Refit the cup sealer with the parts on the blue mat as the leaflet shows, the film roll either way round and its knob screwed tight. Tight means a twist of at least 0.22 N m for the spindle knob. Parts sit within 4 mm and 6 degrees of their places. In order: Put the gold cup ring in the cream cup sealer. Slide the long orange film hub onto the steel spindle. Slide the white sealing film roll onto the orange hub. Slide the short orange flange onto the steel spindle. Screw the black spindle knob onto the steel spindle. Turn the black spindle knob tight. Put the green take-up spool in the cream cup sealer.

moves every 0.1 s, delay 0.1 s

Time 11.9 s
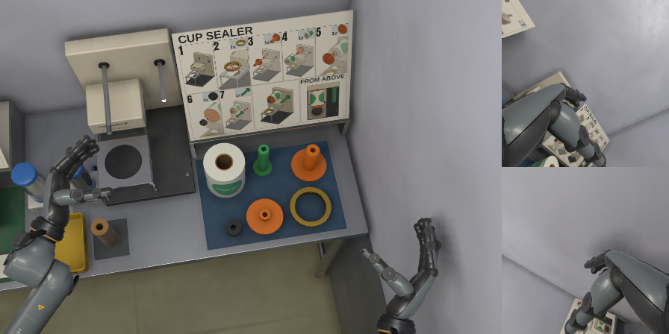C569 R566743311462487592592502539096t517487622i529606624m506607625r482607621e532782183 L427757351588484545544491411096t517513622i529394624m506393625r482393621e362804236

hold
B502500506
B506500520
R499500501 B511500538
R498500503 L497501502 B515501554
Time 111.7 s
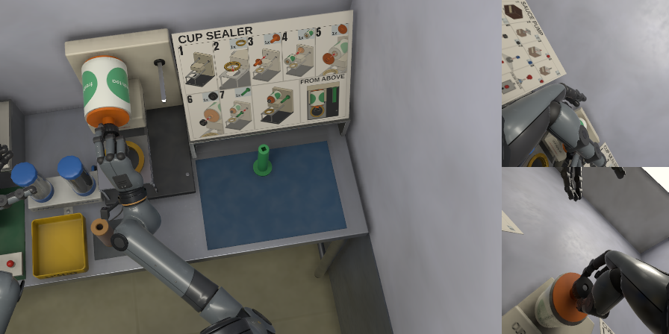C569 R422793386485499599480402496020t512522623i526570624m506545563r486543556e502813277 L387757349573484567566491425096t517513622i529394623m506393625r482393621e356805221

R502501500499500507500
R502501500499501507500t513532490
R502501500498501507500e498499503
R502501501498500507500
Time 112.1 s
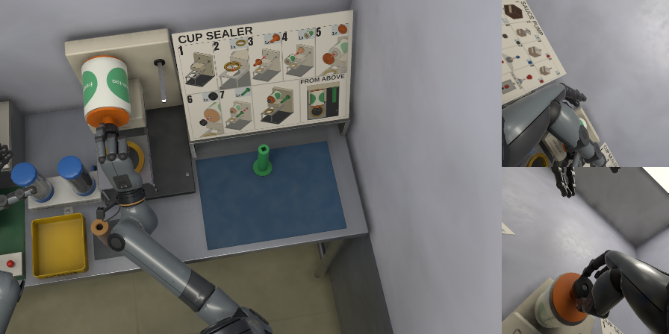C569 R422793386485499599489401498020t513522623i526570624m506545563r486543556e500814277 L387757349573484567566491425096t517513622i529394623m506393625r482393621e355805221

R502501501499500507500
R501502500499500507500e498500504
R501502500498500507500t514532489
R501500500500500499500
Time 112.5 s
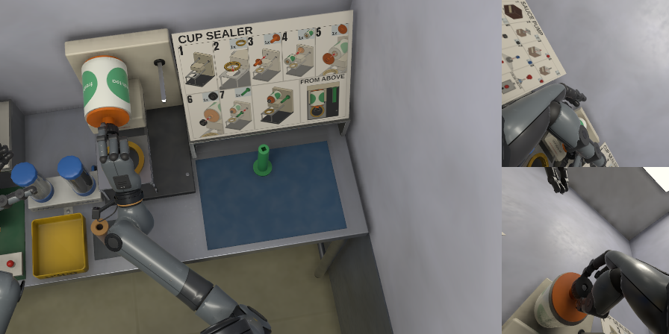C569 R423793386485499599497400499020t513522623i526570625m506545563r486543556e500813279 L387757349573484567566491425096t517513622i529394623m506393625r482393621e356805221

hold
hold
hold
hold
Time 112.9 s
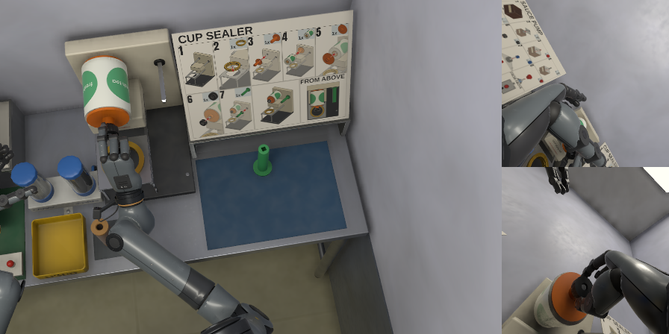C569 R423793386485499599495400499020t515521623i526571625m506545563r486543556e500813280 L388757349573484567566491425096t517513622i529394623m506393625r482393621e356805221

Rt509523494i498477493
Rt503507499i499493499
Rt500499500i500501500
Rt500499500i500501500
R500500501t501498500i500501500
Rt501498500i500501500
Rt501493500i500506500m500499502r500499502
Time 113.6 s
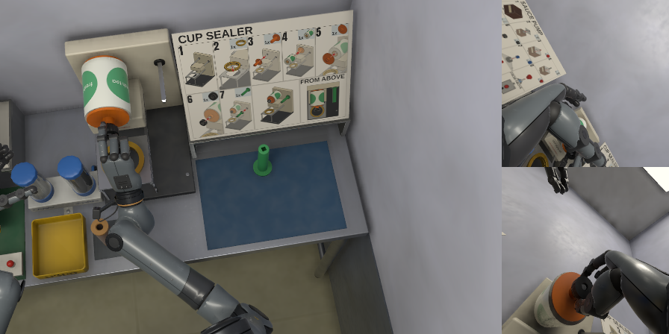C569 R423793386485499599496400499024t515519623i526573625m506545563r486543556e500813280 L388757349573484567566491425096t517513622i529394623m506393625r482393621e355805221

Rt502492500i501510500m500499507r500499505
Rt502495500i501506500m500498507r500499505
Rt501499500i500501500m500499507r500499505
R500500498m500500505r500499505
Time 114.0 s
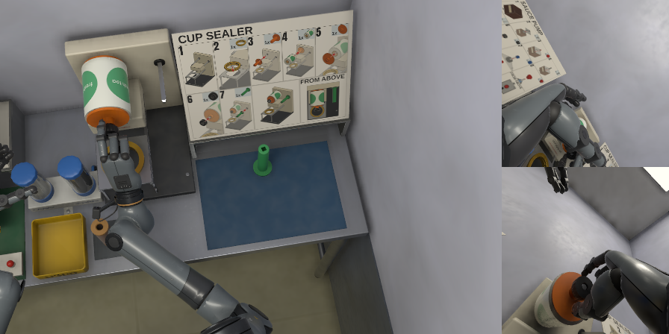C569 R423793386485499599497400499034t517512623i527581625m506543570r487541561e500813280 L388757349573484567566491425096t517513622i529394623m506393625r482393621e356805221

R501500494r500499505
R502500488m500501502
R503500481
R503500476m500500501
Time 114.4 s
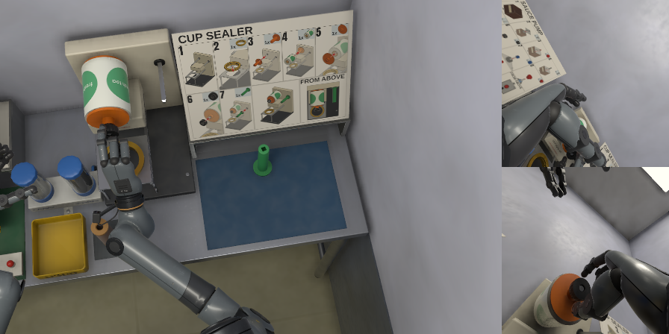C569 R423793382485500599497400499033t517512623i527580625m506544574r487540566e501813278 L388757349573484567566491425096t517513622i529394623m506393625r482393621e356805221

R502500479
R502500486
R501500494
hold
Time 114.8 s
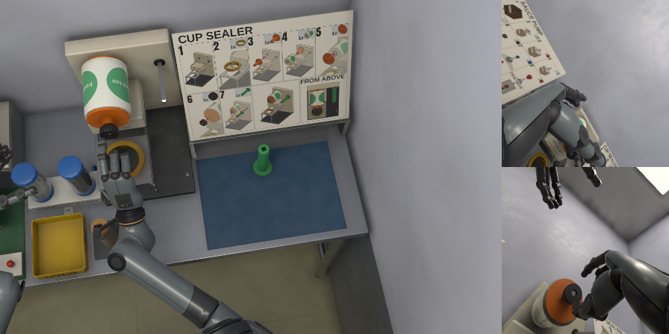C569 R424793375485500599497400499033t517512623i527580625m506544575r487540566e504814271 L388757349573484567566491425096t517513622i529394623m506393625r482393621e356805221

R500500500
hold
hold
Rt500497501i500504501m500500505
Rt500489501i501512501m500504523
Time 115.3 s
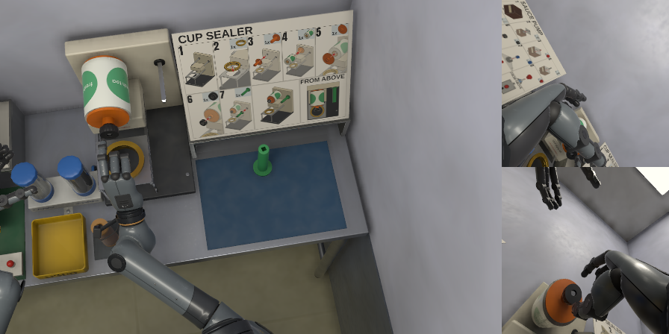C569 R424793374485499599497400499033t517512623i527580625m506544575r487540566e504814271 L388757349573484567566491425096t517513622i529394623m506393625r482393621e356805221

Rt500481499i502521499m500526542
Rt500480498i502520497m500558541
Rt500485497i501513497m500557523
Rm500533505
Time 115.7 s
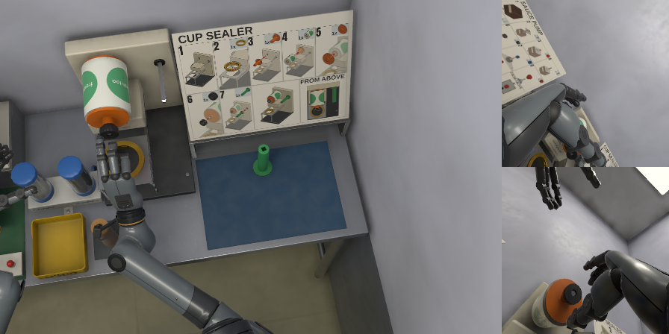C569 R424793375485499599497400499086t516491623i529603624m506584624r487540566e504814271 L388757349573484567566491425096t517513622i529394623m506393625r482393621e356805221

Rt501498499m500513499
hold
hold
hold
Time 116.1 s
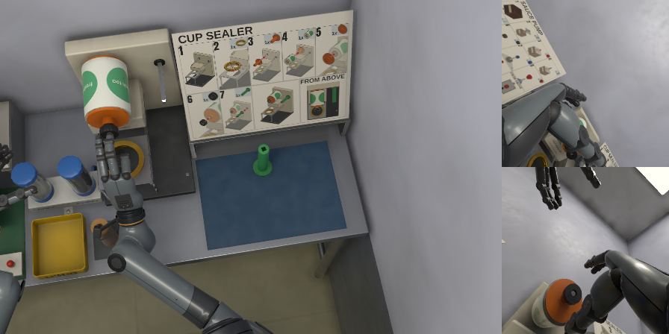C569 R424793375485499599497400499096t517488621i529606623m506607624r487540566e504814271 L388757349573484567566491425096t517513622i529394623m506393625r482393621e356805221

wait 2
R507501502498498501500t500513502i499490501m500494500
R516503504496495503500t500519502i498484501m500488500
R531506507493492507500t499518501i499485501m500487500
R544509510489488510500t500514500i499487500m500487500
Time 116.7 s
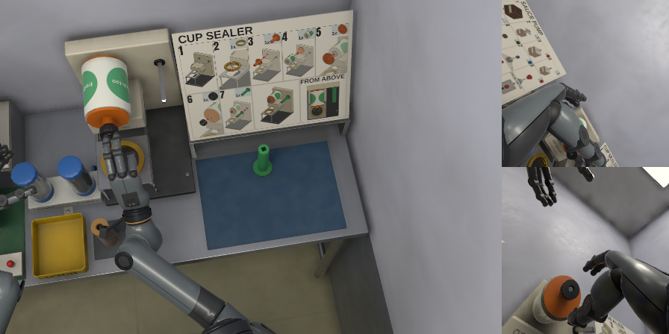C569 R429795376480503598500400503077t517502623i528593624m506598624r487540566e507814270 L387757349573484567566491425096t517513622i529394623m506393625r482393621e356805221

R555512512485485512500t500511500i499487500m500488500
R562513513482485513500t500506500i500495500m500488500
R564514512481485512500t500504500i500495500m500494500e549477486
R564515511480486511500t500507500i500496500m500498500r500500499e548472490
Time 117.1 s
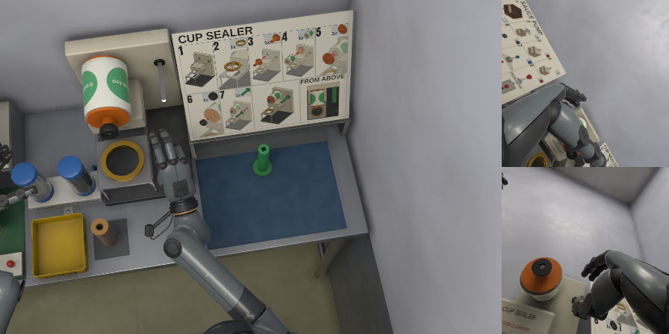C569 R452801381458520589514405528051t517514623i527581625m506583624r487540567e524809264 L388757349573484566566491425096t517513622i529394623m506393625r482393621e355805221

R564516511478488511500t499500500i500498500m500498500r500500501e543470491
R564517511476489510500t500503500i500497500m500497500r500501500e538469493
R563518510474490509500t501514498i499492499m500491499r500501498e536467496
R562518508473491508500t500499500i500501500m500498500r500499500e534464501
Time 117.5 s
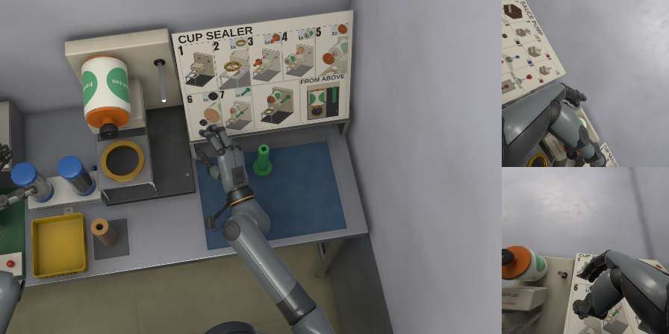C569 R479809385439538569520423560044t517518623i526577625m506579624r487541566e543796261 L388757349573484566566491425096t517513622i529394623m506393625r482393621e356804221

R561518507472493507500i500503500r500499501e536455509
R559518507471495506500e534450516
R555518506470497505500e529447521
R551518504470498504500e521451523
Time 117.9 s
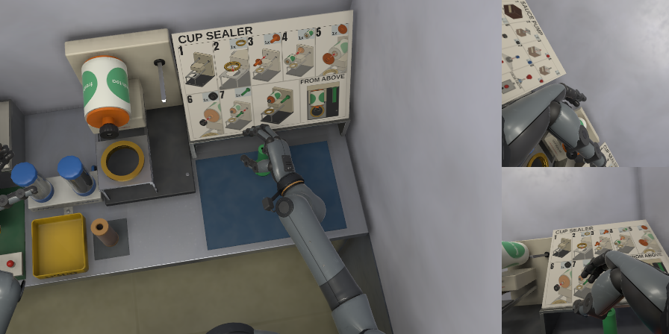C569 R504817387428555543519457588045t517516623i526578624m506578624r487540567e557779263 L388757349573484567566491425096t517513622i529394623m506393625r482393621e355805221

R545516503473499503500e514457524
R537513502476500502500e508467522
R525509501483501500500
R515505500490501499500
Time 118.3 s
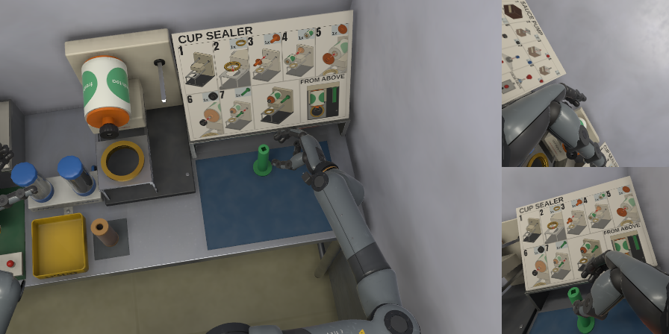C569 R522824388424563519519494598046t517516623i526578624m506578624r487540567e563762272 L388757349573484567566491425096t517513622i529394623m506393625r482393621e356804221

R507503500495500499500
hold
R500500500
hold
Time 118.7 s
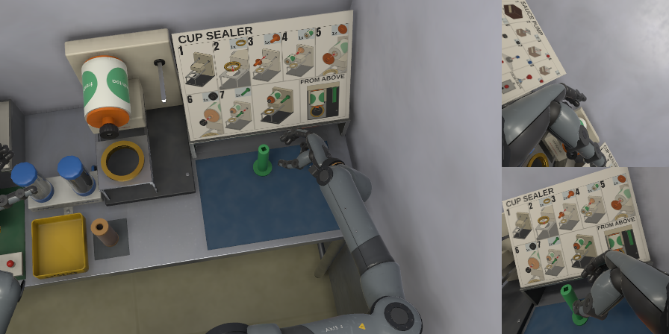C569 R525825388425564515520500598046t517516623i526578624m506578624r487540567e564759275 L388757349573484567566491425096t517513622i529394623m506393625r482393621e356804221

R499500500
R497502501
R495505502
R490510503500501500500
R486514505
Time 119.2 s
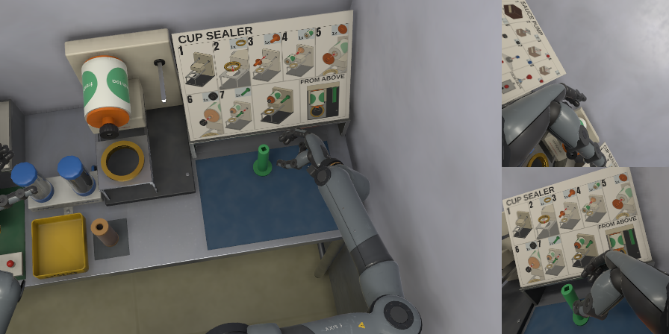C569 R524826388425564515519500598046t517516623i526578624m506578624r487540567e563759276 L388757349573484567566491425096t517513622i529394623m506393625r482393621e356804221

R483517506
R482518506
R484515504
R488511503
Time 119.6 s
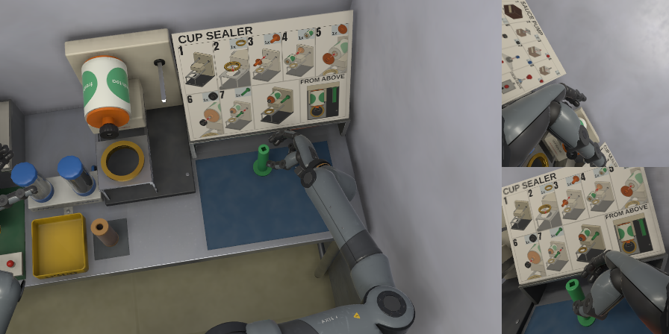C569 R517833390425564515520500598046t517516623i526578624m506578624r487540567e561762281 L388757349573484567566491425096t517513622i529394623m506393625r482393621e356804221

R492507501
R495503501
R498501500
hold
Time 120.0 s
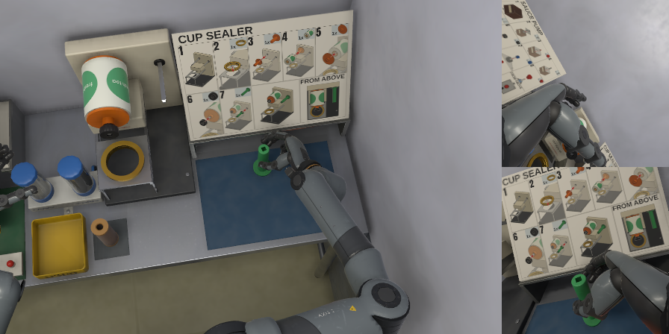C569 R512837391425564516520500598046t517516623i526578624m506578624r487540567e560763284 L388757349573484567566491425096t517513622i529394623m506393625r482393621e356804221

hold
R500500500t500506500i500496500m500495500
hold
Ri500495500m500495500
Rt500504500i500496500m500495500
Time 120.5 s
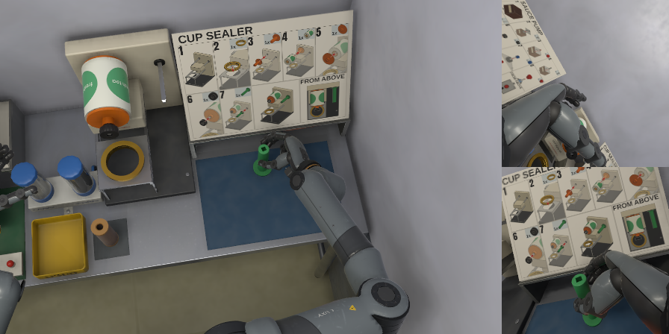C569 R512837391425564516520500598037t517521623i526574624m506574624r487540567e560763284 L388757349573484567566491425096t517513622i529394623m506393625r482393621e356804221

Rt500503500i500496500m500495500
Rt500503500i500496500m500495500
Rt500504500i500496500m500495500
Rt500504500i500496500m500495500
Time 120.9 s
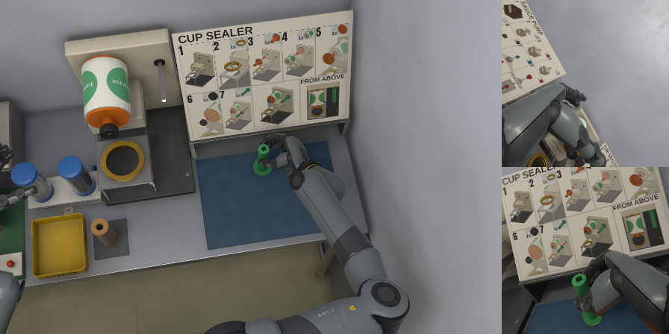C569 R512837391425564516520500598028t517524624i526569624m506568624r487540567e560763284 L388757349573484567566491425096t517513622i529394623m506393625r482393621e356804221

Rt500504500i500496500m500495500
Rt500499500i500496500m500501500
Ri500496500m500501500
Rt501516496i500494498m500492497r500500499
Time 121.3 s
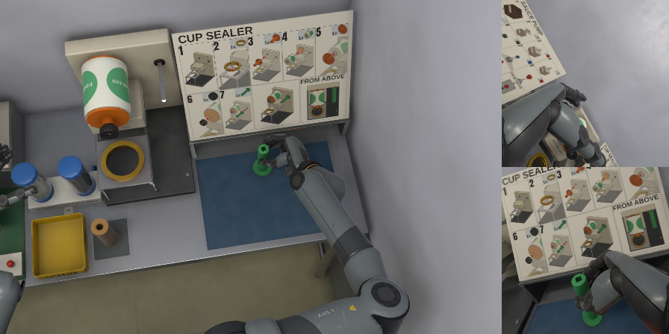C569 R512837391425564516520500598025t517524624i525565625m506566625r487540567e560763284 L388757349573484567566491425096t517513622i529394623m506393625r482393621e356804221

Rt503532489i499488496m500485494r500500497
Rt504532489i499488496m500486494
R500498500i499487496m500485494r500500497
R500496500t504529489r500500497
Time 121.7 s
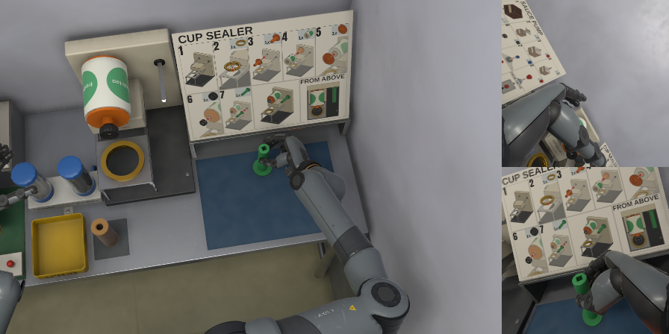C569 R512837391425564516520500598020t516528623i525565624m506564624r487540564e560763284 L388757349573484567566491425096t517513622i529394623m506393625r482393621e356804221

R497490498501499499500r500500497
R493484496503496498500i499486495r500500497
R487479493507492496500
R480477489512488493500r500501497
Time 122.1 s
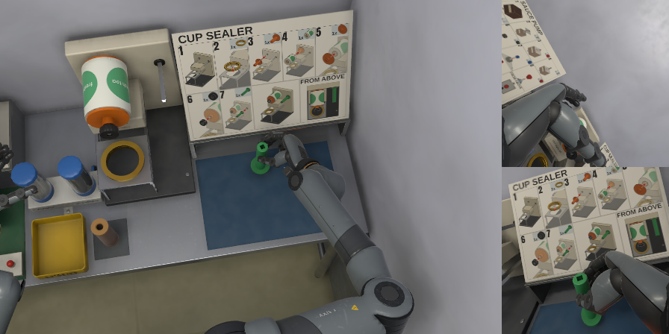C569 R511832390426565515516496599020t517528623i525565624m506565625r487540560e561759284 L388757349573484567566491425096t517513622i529394623m506393625r482393621e356804221

R474476486516484491500e503505485
R470477485518482490500t504530488i499485495m500484493r500501498e501513483
R469477485520482489500t504534486i499483494m500482492r500501499
R469478486521482489500t505537483i498481493m500480490r500501499
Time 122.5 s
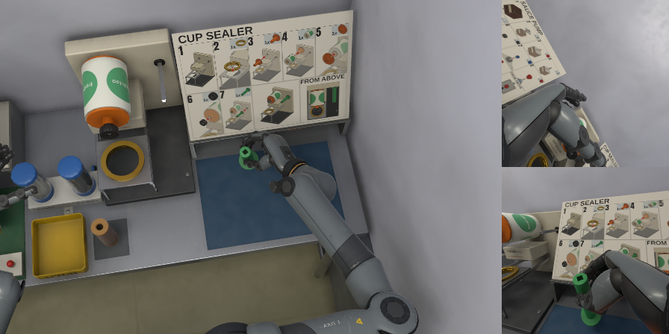C569 R500822384432572515491472596020t517528623i525565624m506565625r487541558e563761278 L388757349573484567566491425096t517513622i529394623m506393625r482393621e356805221

R470479487521483489500r500501499
R470480488522484490500t506539482i498480493m500479490r500501499
R470481490523484490500i498480492
R470482491523484490500e491520497
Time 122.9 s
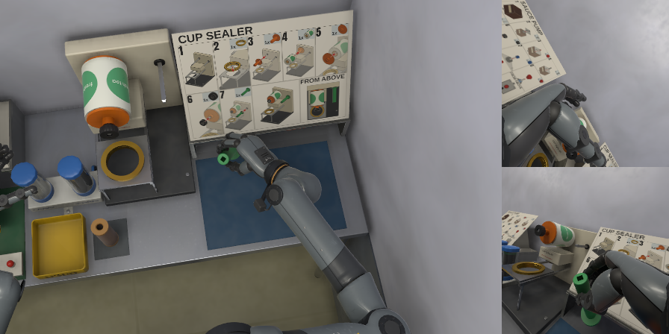C569 R487813379440577524463447576020t516529623i525565624m506565625r486543556e561770271 L388757349573484567566491425096t517513622i529394623m506393625r482393621e355805221

R470482492523485489500e491517500
R471484494524486489500e490518502
R471485495524486490500e489517505
R471486496524486490500
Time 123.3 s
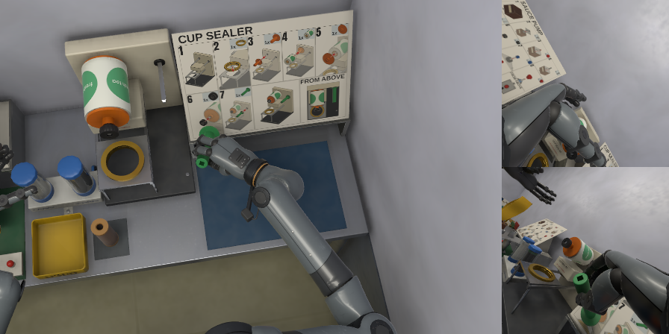C569 R475806377446575539439434544020t516528623i525565624m506564625r486543556e557778271 L388757349573484567566491425096t517513622i529394623m506393625r482393621e356805221

R472487498524487490500
R473488499524488490500
R475490500522489491500
R479492501519490493500
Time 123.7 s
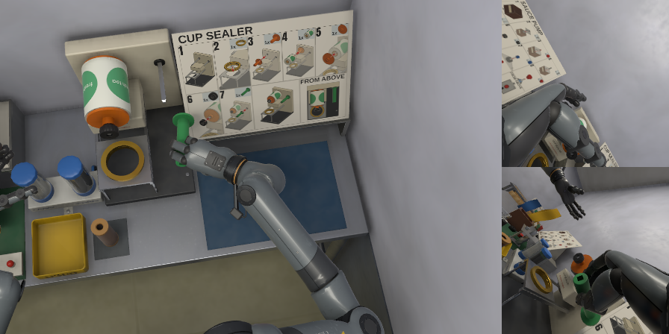C569 R463800377449567554424435508020t516528623i525565624m506564625r486543556e552784274 L388757349573484567566491425096t517513622i529394623m506393625r482393621e356804221

R484494502515493494500
R490496501510496496500
R495497500505498499500
R498499500501499500500
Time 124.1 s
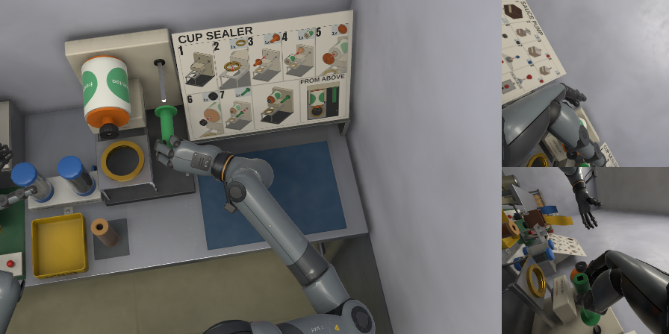C569 R456798378448559562420442489020t516528623i525565624m506564625r486543556e549787278 L388757349573484567566491425096t517513622i529394623m506393625r482393621e356804221

hold
hold
hold
R500500501
R500500502501499500500
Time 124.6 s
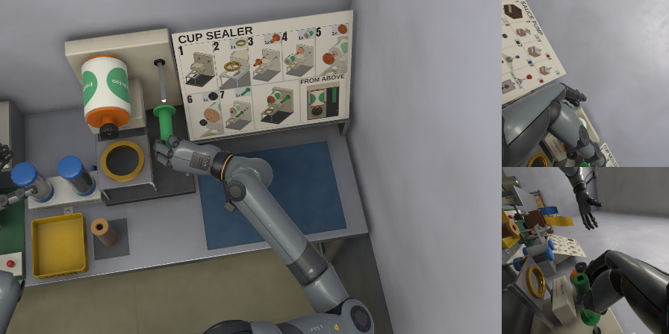C569 R456798378448559561420442488020t516528623i525565624m506564625r486543556e548788279 L388757349573484567566491425096t517513622i529394623m506393625r482393621e356804221

R500501504
R501501506
R500501506501500500500
R500501505
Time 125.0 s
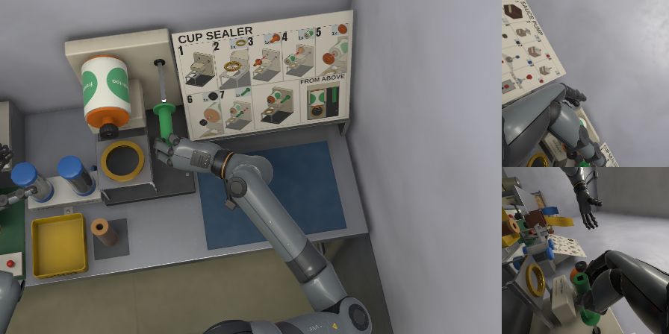C569 R456798380447559561420442487020t516528623i525565624m506564625r486543556e547788280 L388757349573484567566491425096t517513622i529394623m506393625r482393621e356804221

R500501505501499500500
R500500505
R500500506
R499500506
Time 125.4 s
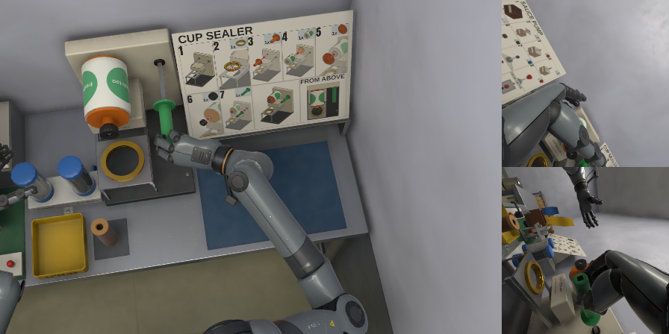C569 R456798382447558562420442486020t516528623i525565624m506564625r486543556e546789282 L388757349573484567566491425096t517513622i529394623m506393625r482393621e356804221

R499500506
R500500506
R500499505
R499499505
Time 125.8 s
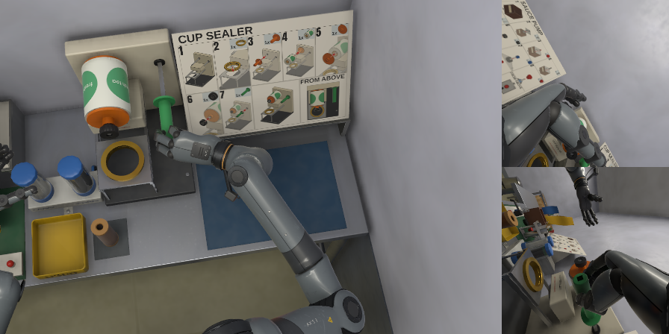C569 R456799385447558562420442486020t516528623i525565624m506564625r486543556e544790284 L388757349573484567566491425096t517513622i529394623m506393625r482393621e356804221

R499500504
R500500502e502497503
hold
hold
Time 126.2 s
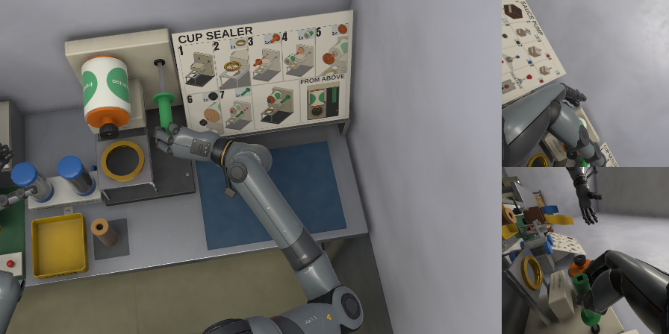C569 R456799386447558562420442485020t516528623i525565624m506564625r486543556e544789286 L388757349573484567566491425096t517513622i529394623m506393625r482393621e356804221

hold
R499500504
R498500510
R497499519
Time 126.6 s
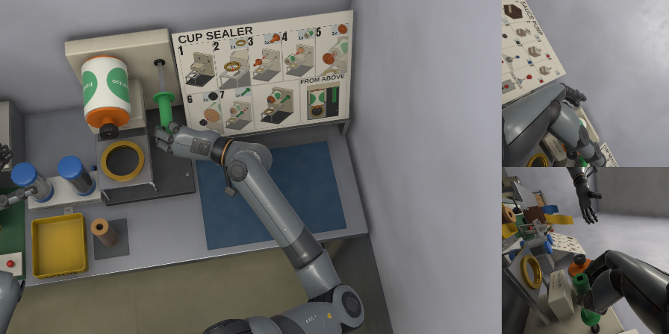C569 R455799387447558562420442485020t516528623i525565624m506564625r486543556e544789286 L388757349573484567566491425096t517513622i529394623m506393625r482393621e356804221

R496499526
R496499531
R496499532
R496499530
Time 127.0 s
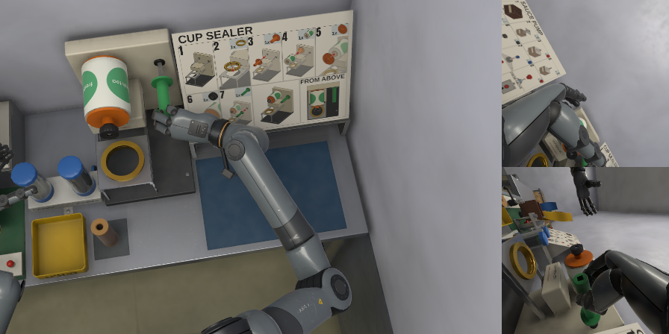C569 R454799399447558561420442485020t516528623i525565624m506564625r486543556e539790295 L388757349573484567566491426096t517513622i529394623m506393625r482393621e356804221

R496499527
R497499520
R498499513
R500499508
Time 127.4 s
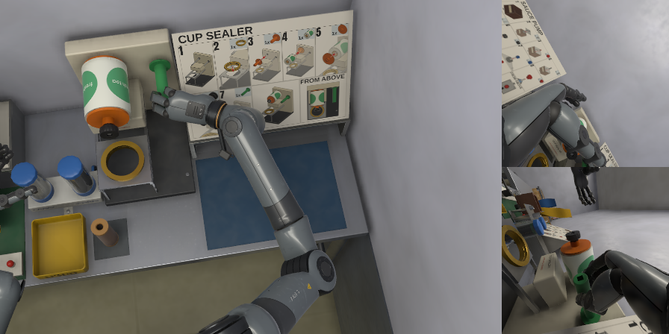C569 R452798409446558561420442485020t516528623i525565624m506564625r486543556e532789304 L388757349573484567566491426096t517513622i529394623m506393625r482393621e356804221

R500500504501501500500
R500500504
hold
hold
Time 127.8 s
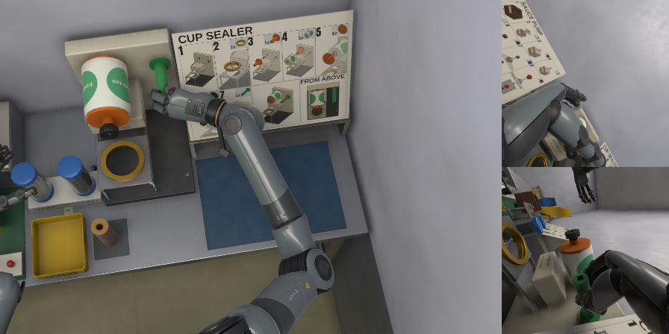C569 R452798410447558562420442485020t517528623i525565624m506564624r486543556e530789305 L388757349573484567566491425096t517513622i529394623m506393625r482393621e356804221

R500501501500500500500
hold
hold
R500500502
